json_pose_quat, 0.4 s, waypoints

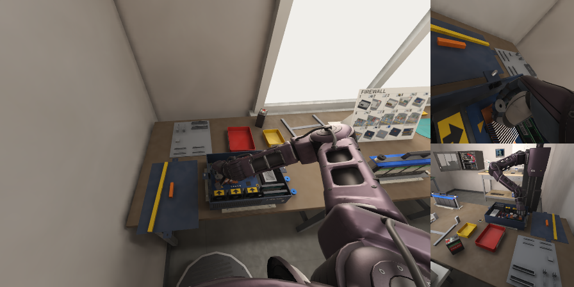R 455 -99 60, -1 0 -100, 92 39 -1, 19, tips 13 23 104, 20 55 105, 5 55 105, -9 34 54, -18 33 49. Base. Head -12 48. Camera 128 -19 659, 65 -14 -74, -21 -98 0
{"arm": {"position": [0.455, -0.099, 0.060], "rotation": [0.002, -0.553, -0.833, 0.002], "gripper": 0.019, "thumb": [0.013, 0.023, 0.104], "index": [0.020, 0.055, 0.105], "middle": [0.005, 0.055, 0.105], "ring": [-0.009, 0.034, 0.054], "little": [-0.018, 0.033, 0.049]}, "base": [0.000, 0.000, 0.000], "head": [-0.211, 0.837]}

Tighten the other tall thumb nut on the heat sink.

{"arm": {"rotation": [-0.001, -0.804, -0.595, 0.003], "gripper": 0.004, "thumb": [0.013, 0.033, 0.102], "index": [0.019, 0.050, 0.104], "middle": [0.005, 0.048, 0.103], "ring": [-0.009, 0.034, 0.051], "little": [-0.017, 0.033, 0.047]}, "base": [0.000, 0.000, -0.001]}
